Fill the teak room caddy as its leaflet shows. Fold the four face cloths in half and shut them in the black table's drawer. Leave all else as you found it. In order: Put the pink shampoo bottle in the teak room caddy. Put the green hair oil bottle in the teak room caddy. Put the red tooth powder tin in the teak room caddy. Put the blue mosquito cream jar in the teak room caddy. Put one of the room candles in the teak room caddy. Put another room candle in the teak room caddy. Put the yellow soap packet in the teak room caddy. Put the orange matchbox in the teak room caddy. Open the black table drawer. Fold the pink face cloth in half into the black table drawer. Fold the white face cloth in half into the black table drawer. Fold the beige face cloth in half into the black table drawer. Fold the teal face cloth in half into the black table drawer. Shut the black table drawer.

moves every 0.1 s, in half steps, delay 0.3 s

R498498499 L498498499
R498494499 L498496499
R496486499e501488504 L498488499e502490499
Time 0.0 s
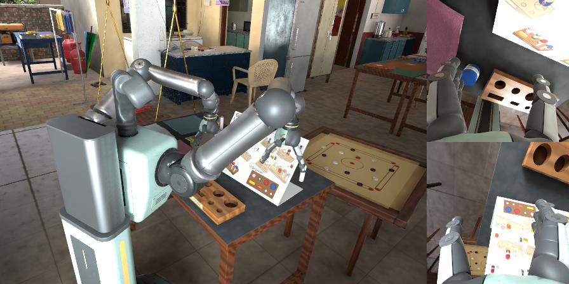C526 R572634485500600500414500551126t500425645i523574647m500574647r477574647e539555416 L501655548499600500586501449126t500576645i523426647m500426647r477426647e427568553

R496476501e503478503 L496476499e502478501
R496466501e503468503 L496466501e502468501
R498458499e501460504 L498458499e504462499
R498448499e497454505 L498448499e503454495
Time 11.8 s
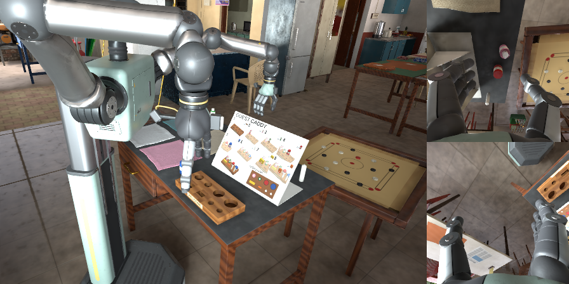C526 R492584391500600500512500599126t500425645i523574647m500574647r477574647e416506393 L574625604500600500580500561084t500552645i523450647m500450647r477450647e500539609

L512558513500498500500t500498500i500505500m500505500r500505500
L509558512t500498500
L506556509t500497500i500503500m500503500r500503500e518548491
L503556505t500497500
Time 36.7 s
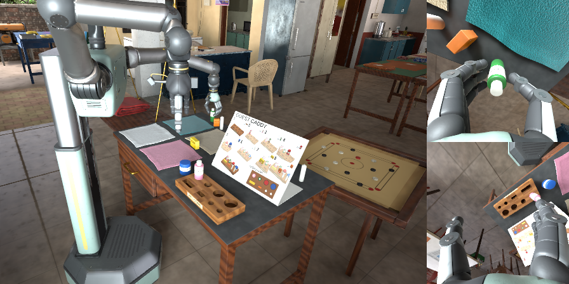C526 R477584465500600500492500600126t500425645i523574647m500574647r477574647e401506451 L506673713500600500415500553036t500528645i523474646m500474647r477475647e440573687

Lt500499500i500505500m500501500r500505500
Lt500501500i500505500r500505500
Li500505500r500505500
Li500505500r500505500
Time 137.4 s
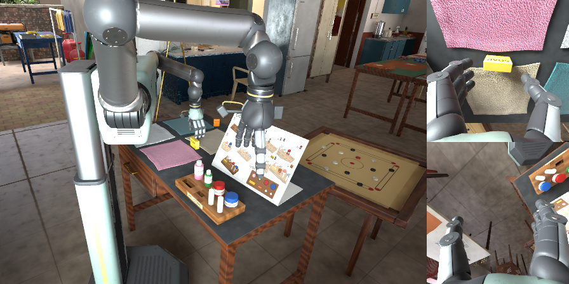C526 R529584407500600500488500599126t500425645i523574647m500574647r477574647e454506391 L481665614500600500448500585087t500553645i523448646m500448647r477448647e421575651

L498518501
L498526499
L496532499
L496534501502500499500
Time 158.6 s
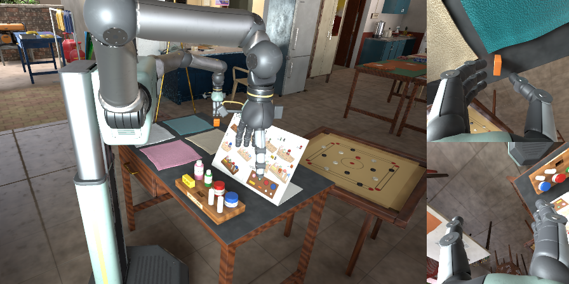C526 R529584407500600500488500599126t500425645i523574647m500574647r477574647e454506391 L512665694500600500484500599039t500529645i523472647m500472647r477472646e461570643

L499528498
L499522498
L499514496
L497506497
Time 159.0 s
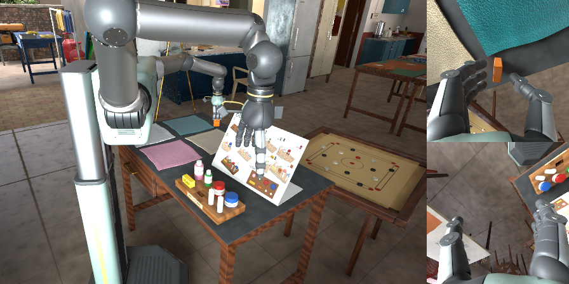C526 R529584407500600500488500599126t500425645i523574647m500574647r477574647e454506391 L512673694500600500484500599039t500529645i523472647m500472647r477472646e464575642

hold
L498498499
hold
hold
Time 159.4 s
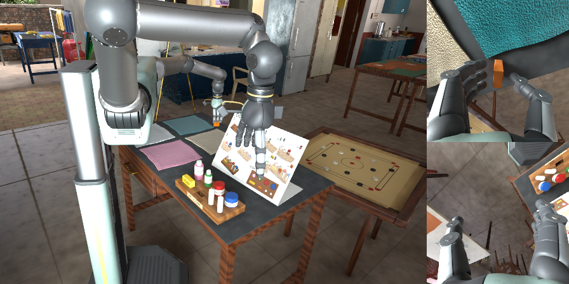C526 R529584407500600500488500599126t500425645i523574647m500574647r477574647e454506391 L512676693500600500484500599039t500529645i523472647m500472647r477472646e464576642

Lt500499500i500502500m500502500r500501500
Lt500496500i500505500m500505500r500505500
Lm500505500
Lt500496500i500505500m500505500r500505500
Lt500496500i500505500m500505500r500505500
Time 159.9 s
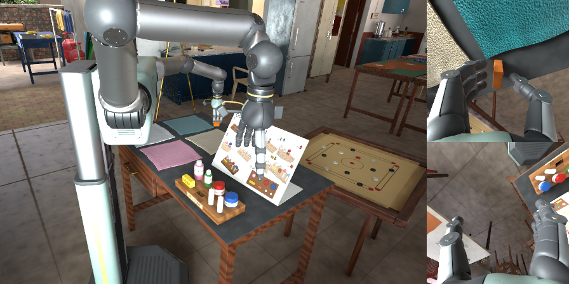C526 R529584407500600500488500599126t500425645i523574647m500574647r477574647e454506391 L512676693500600500484500599036t500529645i523474647m500474647r477473646e464577642

Lt500496500i500505500m500505500r500505500
Lt500496500i500505500m500505500r500505500
Lt500496500i500505500m500505500r500505500
Lt500496500i500505500m500505500r500505500
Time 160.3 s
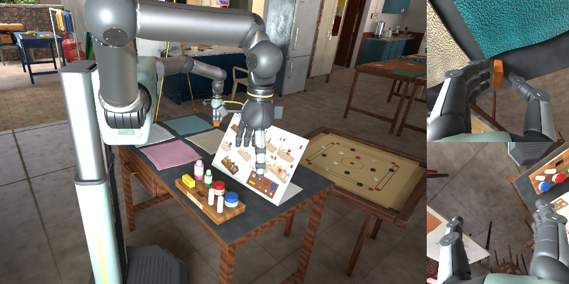C526 R529584407500600500488500599126t500425645i523574647m500574647r477574647e454506391 L512676693500600500484500599026t500524645i523480647m500480647r477480646e464577642

Lt500496500i500505500m500505500r500505500
Lt500496500i500505500m500505500r500505500
Lt500496500i500505500m500505500r500505500
Lt500501500i500505500m500500499r500501500
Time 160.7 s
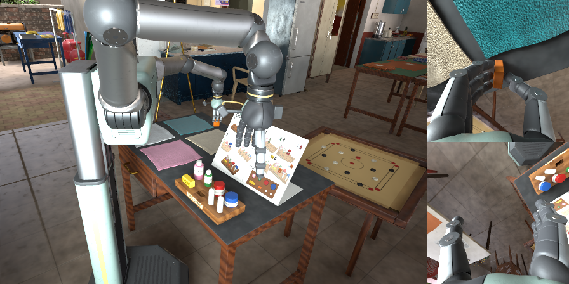C526 R529584407500600500488500599126t500425645i523574647m500574647r477574647e454506391 L512676693500600500484500599016t500520645i523486647m500486647r477485646e464576642

Li500505500m500500499r500499500
Li500505500
Lt500497499i500501499m500502499r500502499
Lt500494498i500501498m500503499r500504498
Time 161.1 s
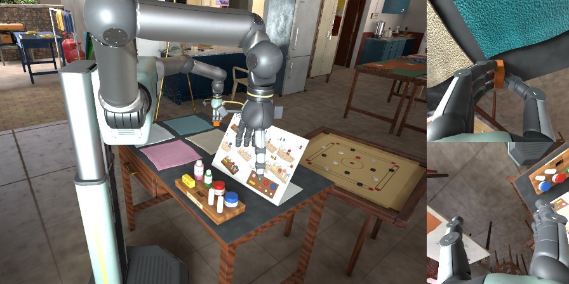C526 R529584407500600500488500599126t500425645i523574647m500574647r477574647e454506391 L512676693500600500484500599015t500520645i523491647m500487647r477487647e464576642

Lt500495499i500500499r500503499
Li500501500
Lt500496499i500501500m500503499r500502500
hold
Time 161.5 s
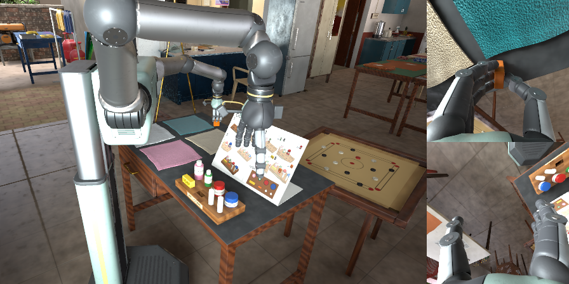C526 R529584407500600500488500599126t500425645i523574647m500574647r477574647e454506391 L512676693500600500484500599014t500519645i523493646m500487646r477488646e464577642

Lm500504499
hold
L498492499
L498472499
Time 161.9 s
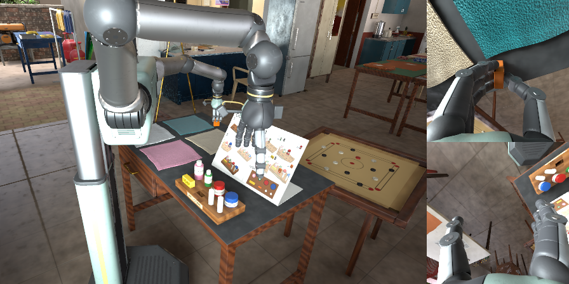C526 R529584407500600500488500599126t500425645i523574647m500574647r477574647e454506391 L512676693500600500484500599014t500519645i523493646m500487646r477488647e464577642

L497450497500502500500
L497438490500504500500
L496438478500506500500
L498448451500510500500
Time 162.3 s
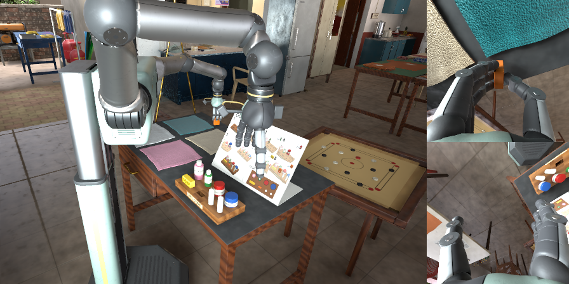C526 R529584407500600500488500599126t500425645i523574647m500574647r477574647e454506391 L512671694500600500485500599013t500519645i523493646m500487646r477488647e463573643

L497458424500514500500
L494464406500516500500r500503499
L494468396500516500500t500495499
L494474398500514500500t500496499
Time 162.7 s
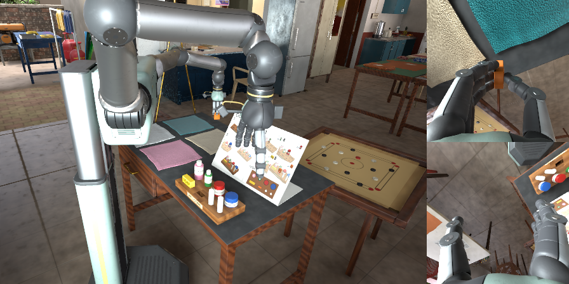C526 R529584407500600500488500599126t500425645i523574647m500574647r477574647e454506391 L512660684500600500492500600013t500519645i523493646m500487647r477488647e452567647

L493476403499514502500t500495498m500505498
L491480409499514502500i500501499
L491480411498514501500t500494498r500503499
L489482412498514501500
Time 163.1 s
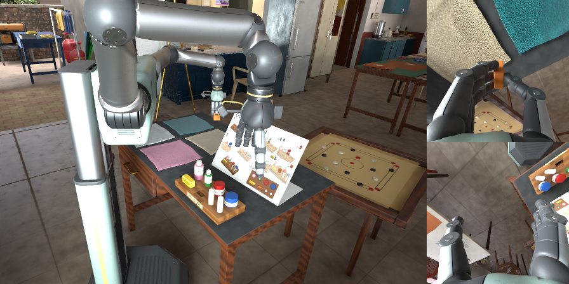C526 R529584407500600500488500599126t500425645i523574647m500574647r477574647e454506391 L511655665500600501502499600013t500518645i523493646m500487647r477489646e442567649

L489482410498514501500t500495498e498486499
L489484410500514500500e503478497
L489484412500514500500e508484498
L487486410498514501500t500497499r500502499e514488496
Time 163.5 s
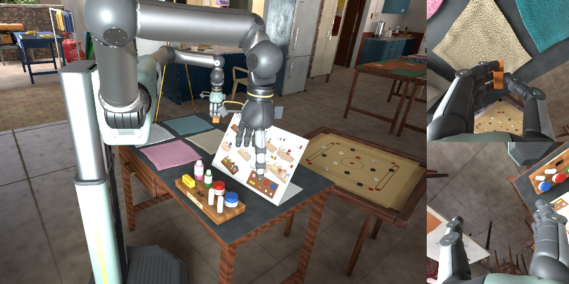C526 R529584407500600500488500599126t500425645i523574647m500574647r477574647e454506391 L509651643500600500514500599013t500518645i523494645m500487646r477489646e438566650

L487488410498514501500t500496499e514486498
L487488410498514501500r500503499e520486497
L487486410498514501500t500494498e529482492
L487486412498514501500t500495498e536478488
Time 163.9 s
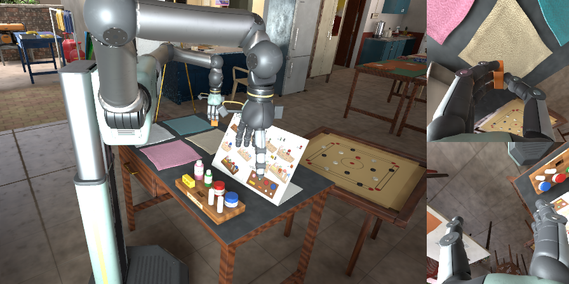C526 R529584407500600500488500599126t500425645i523574647m500574647r477574647e454506391 L507648624500600501524499597013t500518645i523494645m500487646r477489646e440563649

L489486412500514500500t500496499i500500501m500504499r500502500
L489486410500516500500r500502499
L489486410498516501500t500497499
L487486412498514501500t500496499m500505498e554468476
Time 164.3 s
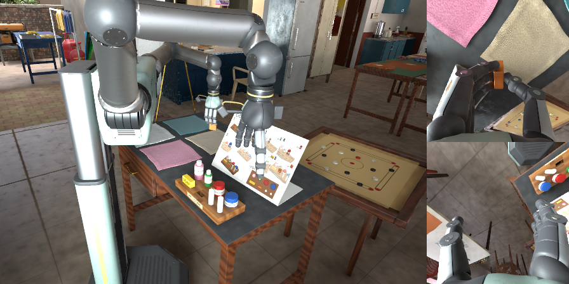C526 R529584407500600500488500599126t500425645i523574647m500574647r477574647e454506391 L504645607500600501533500594013t500518645i523494645m500487646r477489646e445560648

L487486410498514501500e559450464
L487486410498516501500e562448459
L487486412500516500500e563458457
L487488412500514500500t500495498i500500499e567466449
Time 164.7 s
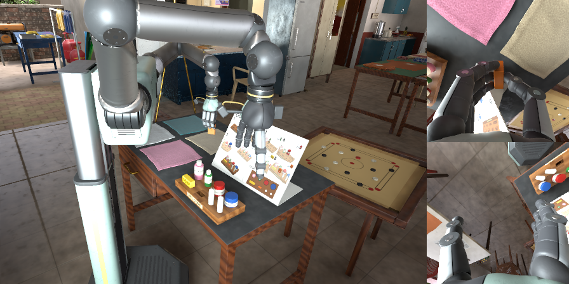C526 R529584407500600500488500599126t500425645i523574647m500574647r477574647e454506391 L502643588500600501544500590013t500518645i523494646m500487647r477489646e456554643

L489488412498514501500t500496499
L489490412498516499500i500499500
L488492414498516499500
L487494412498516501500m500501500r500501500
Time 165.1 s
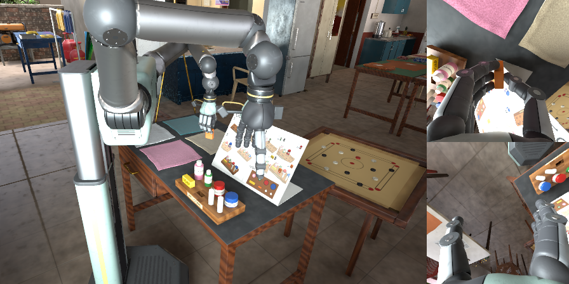C526 R529584407500600500488500599126t500425645i523574647m500574647r477574647e454506391 L500640568500600501554499584013t500518645i523494646m500487646r477489646e471543633

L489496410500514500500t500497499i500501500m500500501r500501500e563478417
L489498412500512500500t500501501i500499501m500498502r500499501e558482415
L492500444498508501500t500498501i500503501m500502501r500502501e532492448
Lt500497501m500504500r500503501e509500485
